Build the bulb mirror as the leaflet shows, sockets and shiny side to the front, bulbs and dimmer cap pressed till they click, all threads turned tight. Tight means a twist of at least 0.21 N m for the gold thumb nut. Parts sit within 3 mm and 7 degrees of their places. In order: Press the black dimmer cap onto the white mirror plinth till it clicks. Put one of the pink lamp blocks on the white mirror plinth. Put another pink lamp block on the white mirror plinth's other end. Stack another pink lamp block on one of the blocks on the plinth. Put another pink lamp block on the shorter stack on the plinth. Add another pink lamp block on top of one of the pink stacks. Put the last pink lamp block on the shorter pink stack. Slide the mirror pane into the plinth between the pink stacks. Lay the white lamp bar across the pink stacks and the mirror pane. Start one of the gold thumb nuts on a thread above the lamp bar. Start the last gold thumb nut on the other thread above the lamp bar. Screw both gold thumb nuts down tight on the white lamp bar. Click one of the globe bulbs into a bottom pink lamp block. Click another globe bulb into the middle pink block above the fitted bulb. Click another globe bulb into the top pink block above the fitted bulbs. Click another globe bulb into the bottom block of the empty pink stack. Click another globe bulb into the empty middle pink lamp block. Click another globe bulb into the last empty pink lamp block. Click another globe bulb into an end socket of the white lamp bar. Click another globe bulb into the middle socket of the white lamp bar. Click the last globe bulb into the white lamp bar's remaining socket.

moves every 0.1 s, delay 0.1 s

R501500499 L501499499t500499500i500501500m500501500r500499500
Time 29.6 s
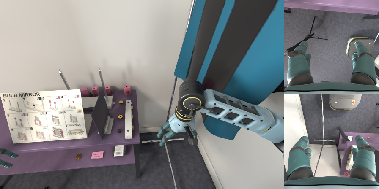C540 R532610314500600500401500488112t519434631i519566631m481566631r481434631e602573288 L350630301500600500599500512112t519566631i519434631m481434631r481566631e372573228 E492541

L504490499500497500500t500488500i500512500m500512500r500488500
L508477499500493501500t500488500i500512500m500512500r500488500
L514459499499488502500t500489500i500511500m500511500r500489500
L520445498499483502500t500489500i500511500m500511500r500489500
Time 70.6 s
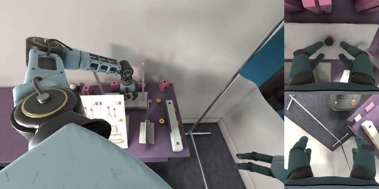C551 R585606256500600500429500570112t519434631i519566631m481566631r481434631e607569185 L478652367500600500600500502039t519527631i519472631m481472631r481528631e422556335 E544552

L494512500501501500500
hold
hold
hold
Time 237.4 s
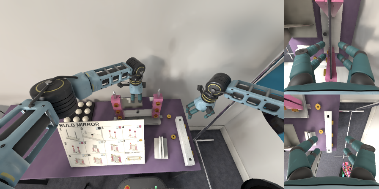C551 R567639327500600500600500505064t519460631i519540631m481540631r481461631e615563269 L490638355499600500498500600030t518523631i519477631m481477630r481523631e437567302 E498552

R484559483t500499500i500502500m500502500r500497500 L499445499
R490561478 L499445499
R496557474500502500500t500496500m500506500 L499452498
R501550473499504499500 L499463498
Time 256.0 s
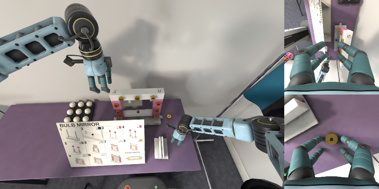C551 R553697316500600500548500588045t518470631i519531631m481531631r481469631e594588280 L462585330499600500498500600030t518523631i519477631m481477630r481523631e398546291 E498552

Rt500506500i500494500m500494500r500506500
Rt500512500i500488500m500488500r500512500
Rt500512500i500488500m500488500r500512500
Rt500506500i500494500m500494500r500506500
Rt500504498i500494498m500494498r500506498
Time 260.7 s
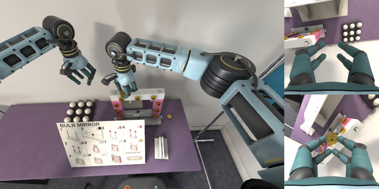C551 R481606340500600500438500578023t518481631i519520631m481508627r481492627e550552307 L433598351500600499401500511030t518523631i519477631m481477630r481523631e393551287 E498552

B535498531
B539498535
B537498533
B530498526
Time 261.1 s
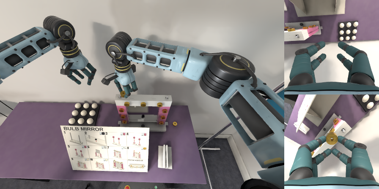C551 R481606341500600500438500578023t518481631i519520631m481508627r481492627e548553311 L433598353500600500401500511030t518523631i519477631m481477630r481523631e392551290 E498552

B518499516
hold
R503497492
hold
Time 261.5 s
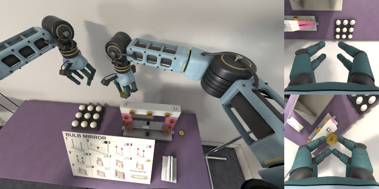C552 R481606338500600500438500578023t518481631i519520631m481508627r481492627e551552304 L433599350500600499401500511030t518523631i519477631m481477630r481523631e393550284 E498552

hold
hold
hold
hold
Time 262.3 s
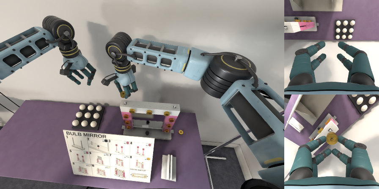C551 R481606339500600500438500578023t518481631i519520631m481508627r481492627e551552306 L433598351500600499401500511030t518523631i519477631m481477630r481523631e393551287 E498552

hold
hold
hold
hold
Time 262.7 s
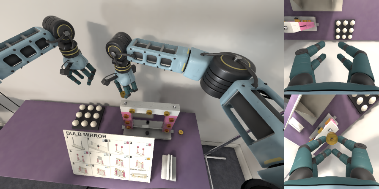C551 R481606339500600500438500578023t518481631i519520631m481508627r481492627e551552306 L433599351500600499401500511030t518523631i519477631m481477630r481523631e393551287 E498552

hold
hold
R501505499500494500500
R501511498500489500500
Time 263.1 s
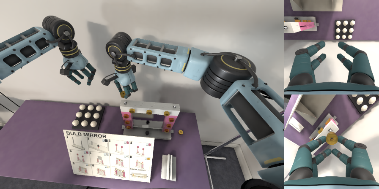C551 R481606340500600500438500578023t518481631i519520631m481508627r481492627e551552306 L433598351500600499401500511030t518523631i519477631m481477630r481523631e393551287 E498552

R501516498500484500500
R501518497500482501500
R500519497500483501500
R501518498500485500500
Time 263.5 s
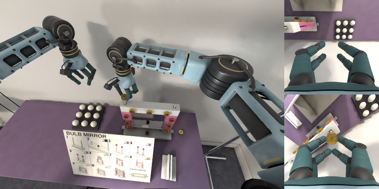C551 R481611339500600500426500567023t518481631i519520631m481508627r481492627e550554306 L433598351500600499401500511030t518523631i519477631m481477630r481523631e393551287 E498552

R500515499500490500500
R501513499
R501512498
R502511498
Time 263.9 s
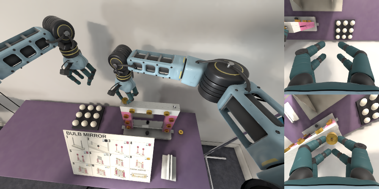C551 R481617339500600500417500556023t518481631i519520631m481508627r481492627e550557306 L433598351500600499401500511030t518523631i519477631m481477630r481523631e393551287 E498552

hold
hold
Rt500507498i500485495
hold
hold
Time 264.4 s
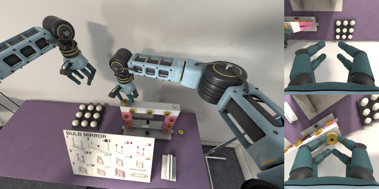C551 R481620339500600500417500556023t518482631i519521631m481508627r481492627e550558306 L433598351500600499401500511030t518523631i519477631m481477630r481523631e393551287 E498552

R503500497500509500500t500511496i500478491m500493497r500507497
R504500496500522500500t500515494i500473487m500488494r500512494
R506500493500541500500i500472487
R507500491500558500500
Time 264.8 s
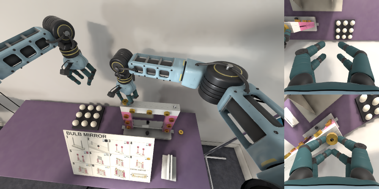C551 R481620339500600500427500568022t518482631i519520631m481506627r481494627e551558306 L433598351500600499401500511030t518523631i519477631m481477630r481523631e393551287 E498552

R506500488500568500500i500473488
R505500487500572500500
R502500486500573500500
R499500487500573500500
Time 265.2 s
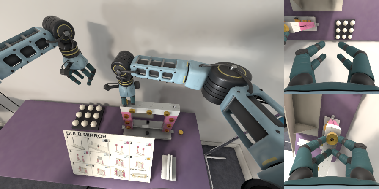C551 R483620335500600500497500600022t518482631i519520631m481506627r481494627e554559306 L433598351500600499401500511030t518523631i519477631m481477630r481523631e393551287 E498552

R497499487500573500500
R495499489500573500500
R493499490499573500500
R491499492499573500500
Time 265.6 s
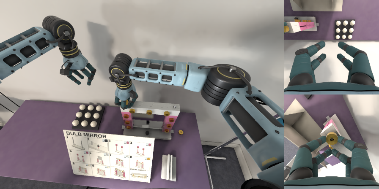C551 R481620332500600501568500574022t518482631i519520631m481506627r481494627e554561305 L433598351500600499401500511030t518523631i519477631m481477630r481523631e393551287 E498552

R490499495500573500500e487509497
R490500497500573500500
R490500499500573500500
R490500502500573500500
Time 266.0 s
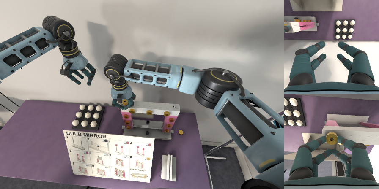C551 R477620331500600500599500485022t518481631i519519631m481506627r481494627e550563305 L433599351500600499401500511030t518523631i519477631m481477630r481523631e393551287 E498552

R491499504500573500500
R493499506500573500500
R495500508501573500500
R497500509501574500500
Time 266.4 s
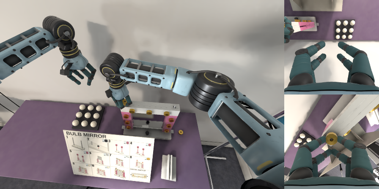C551 R474620333500600499552499414022t518481631i519519631m481506627r481494627e545565304 L433599351500600499401500511030t518523631i519477631m481477630r481523631e393551287 E498552

R500499510501574500500
R502499510500574500500
R505499509500573501500
R507500508500573501500
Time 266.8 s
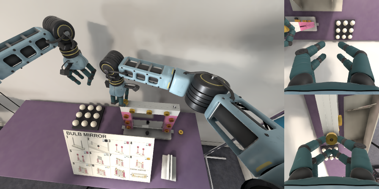C551 R474620337500600500466500406022t518481631i519519631m481506627r481494627e543566303 L433599351500600499401500511030t518523631i519477631m481477630r481523631e393551287 E498552

R510500507500573500500
R511499505500573500500e503510498
R512499502500573500500
R512499500500569500500
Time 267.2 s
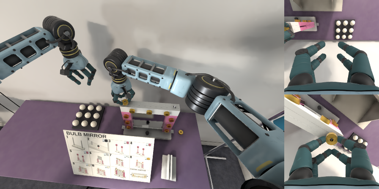C551 R476620340500600500411500455022t518481631i519519631m481506627r481494627e544568303 L433599351500600499401500511030t518523631i519477631m481477630r481523631e393551287 E498552

R510500499500549500500
R506499499500526500500
hold
hold
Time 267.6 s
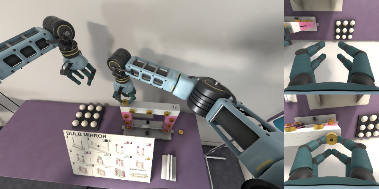C551 R479620340500600500402500518022t518481631i519519631m481506627r481494627e546571302 L433599351500600499401500511030t518523631i519477631m481477630r481523631e393551287 E498552

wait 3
Rt500508497i500486495m500495497r500505497
Rt499500500i500499500m500501500r500501500
Rt500498500i500502500m500502500r500498500
Rt500496500i500504500m500504500r500496500
Rt501490500i500509500m500514502r500485502
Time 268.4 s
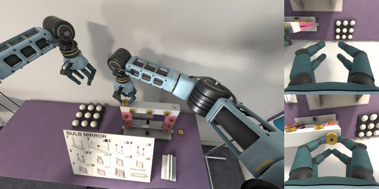C551 R479620340500600500402500519026t518479631i519522631m481508627r481493627e546571303 L433599352500600499401500511030t518523631i519477631m481477630r481523631e393551287 E498552

R501500498t501492500i500510499m500516503r500483503
Rt500496500i500505500m500515503r500485503
Ri500501500m500510502r500490502
hold
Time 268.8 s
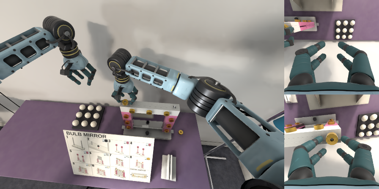C551 R479620340500600500402500519042t518471631i519530631m481523630r481477630e546571303 L433599351500600499401500511030t518523631i519477631m481477630r481523631e393551287 E498552

Ri500499500m500504501r500496501
Ri500499500
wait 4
R503499499
hold
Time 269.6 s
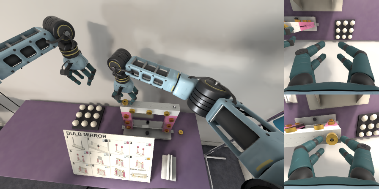C551 R479620340500600500402500519041t518472631i519529631m481528631r481472631e546571303 L433599351500600499401500511030t518523631i519477631m481477630r481523631e393551287 E498552

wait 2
R501500498
hold
R501497498t500497500i500502500m500503500r500497500 L502499498t500506500i500495500m500494500r500506500
R501485499 L506500497
R503472498500499500500i500502500 L511501496500499500500
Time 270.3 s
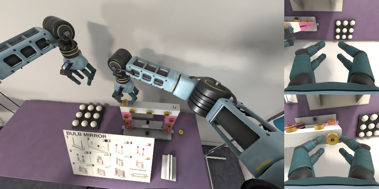C551 R479620340500600500402500519042t518471631i519529631m481529631r481471631e547571303 L433599351500600499401500511032t518524631i519476631m481476630r481524631e393551287 E498552

R513463496500493500500 L515501495500498500500
R526462493500486500500 L516501495i500499500
R543472490500477500500 L517501495500498500500
R556484488500471500500 L517501495
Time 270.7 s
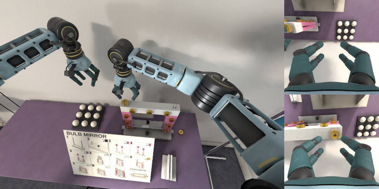C551 R483610339500600500401500512045t518469631i519531631m481531631r481469631e551567304 L437599350500600499400500509041t518529631i519472631m481471631r481529631e394551288 E498552

R564493486500467499500e562494497 L517502495500498500500
R566497485500465499500e564492492 L516502495
R565498485499464499500 L516502495500498500500
R564499485499464499500 L515502495
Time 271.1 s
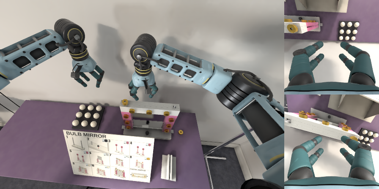C551 R502605335500600501403500476046t518469631i519531631m481531631r481469631e571565303 L442600349500600499400500507041t518529631i519472631m481471631r481529631e395552289 E498552

R563500485499464499500 L515502495500498500500
R562502486499464499500 L515502495
R560504487499464499500 L516502495501498500500
R558506487499464499500 L515502495501498500500
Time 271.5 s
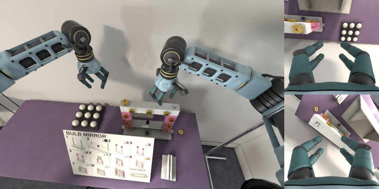C551 R523605330499600501422500438046t518469631i519531631m481531631r481469631e591564295 L448601348500600499400500505041t518529631i519472631m481471631r481529631e397552291 E498552

R556507488499464499500 L515502495500498500500
R555508488499465499500 L515502495
R554509489500465499500 L515502496500498500500
R553509489500465499500 L515502496
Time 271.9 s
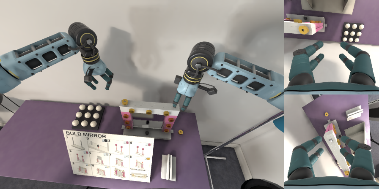C551 R543607326500600500455500411046t518469631i519531631m481531631r481469631e606563283 L453602346500600499400500503041t518529631i519472631m481471631r481529631e399553292 E498552

R550511489500464500500 L515502495500498500500
R546513490500464500500 L514502495
R540519491500464499500 L514502495500498500500
R533524492500465499500 L514502495
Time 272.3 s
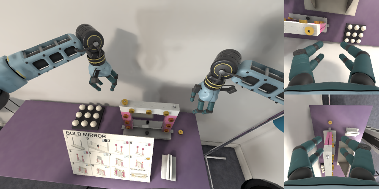C551 R561611322499600500496500400046t518469631i519531631m481531631r481469631e616560269 L458602345500600499400500501041t518529631i519472631m481471631r481529631e401553294 E498552

R524530494500465499500 L514502495500498500500
R516535496500465499500 L514502496
R508541497500464500500 L514502496500498500500
R502546498500464500500 L514502496
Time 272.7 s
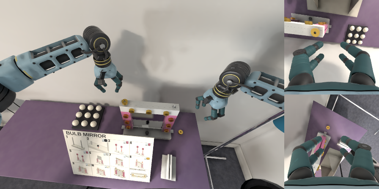C551 R570621320500600500538500407046t518469631i519531631m481531631r481469631e619559262 L463603344499600499400499499041t518529631i519472631m481471631r481529631e404554296 E498552

R496551499500465500500 L514501495501498499500
R493553499501465500500 L514501495
R491556500501465500500 L514502495500498499500
R490559500501465500500 L514502495500498500500
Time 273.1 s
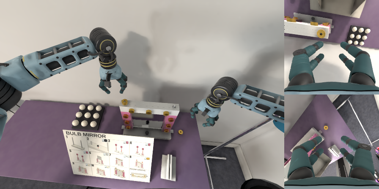C551 R570639320500600499573499431046t518469631i519531631m481531631r481469631e617564263 L468604343500600500400500497041t518529631i519472631m481471631r481529631e407554297 E498552

R489565500501466500500 L514502495500498500500
R487569500501468500500 L514502495
R487568500501473500500 L514502495500498500500
R487563499501479500500 L513502496
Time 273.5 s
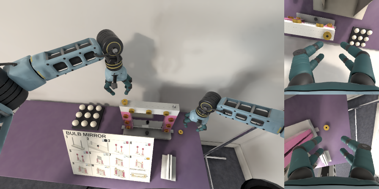C551 R567661321500600499594500466046t518469631i519531631m481531631r481469631e612573268 L474605341500600500400500495041t518529631i519472631m481471631r481529631e410554298 E498552

R489552499502485500500 L509501496
R491539499502489500500
R494522500
hold
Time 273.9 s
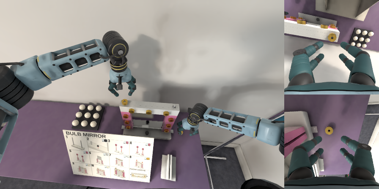C551 R564680321500600499599500487046t518469631i519531631m481531631r481469631e605583272 L477606340499600500400499493041t518529631i519472631m481471631r481529631e413555299 E498552

R498502499
hold
R499499499500500500500
hold
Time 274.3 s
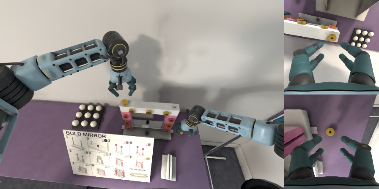C551 R563683321500600500599500490046t518469631i519531631m481531631r481469631e604584273 L477606340500600500400500493041t518529631i519472631m481471631r481529631e413555299 E498552

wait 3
R499499499 L499499499
R498499500 L498500499
hold
hold
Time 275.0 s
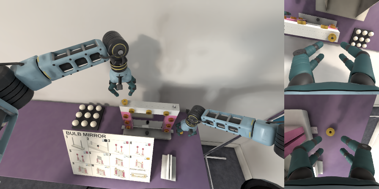C551 R563683321500600500599500490046t518469631i519531631m481531631r481469631e604584273 L477605340500600500400500493041t518529631i519472631m481471631r481529631e413555299 E498552

L499499499
hold
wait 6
R498509498
R497519498
